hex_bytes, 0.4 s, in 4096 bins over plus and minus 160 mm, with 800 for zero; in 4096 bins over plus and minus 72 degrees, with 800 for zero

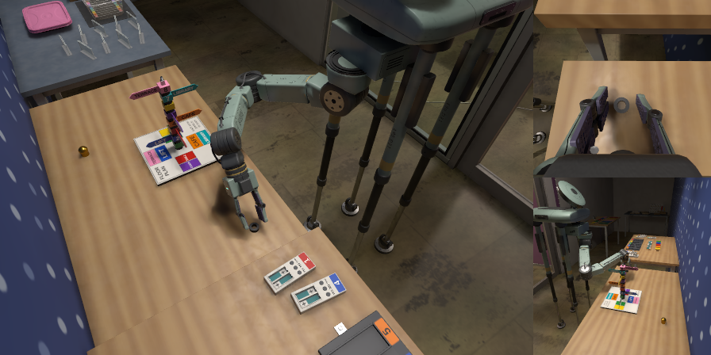R -37 894 606, 30 82 -49, -86 0 -52, 45. Base. Camera 944, 0 76 65, 100 0 0

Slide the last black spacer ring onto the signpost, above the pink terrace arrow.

7927F78848008008009F4800800800
